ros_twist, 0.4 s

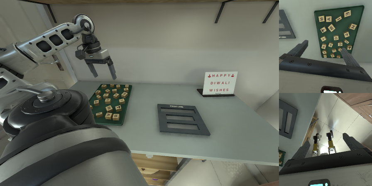R 386 -115 255, 0 0 -100, 0 -100 0, 110. L 218 516 250, 13 -4 -99, -50 86 -10, 110. Base. Head 52 37. Camera 93 69 466, 49 63 -61, 79 -62 0

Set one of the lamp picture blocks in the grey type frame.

right_twist: {linear: {x: 0.000, y: 0.000, z: 0.000}, angular: {x: 0.00, y: 0.00, z: 0.00}}
right_gripper: {position: 0.110}
left_twist: {linear: {x: -0.152, y: 0.113, z: 0.023}, angular: {x: -0.04, y: -0.05, z: 0.23}}
left_gripper: {position: 0.110}
cmd_vel: {linear: {x: 0.000, y: 0.000}, angular: {z: 0.000}}
head: {pan: 0.00, tilt: 0.00}
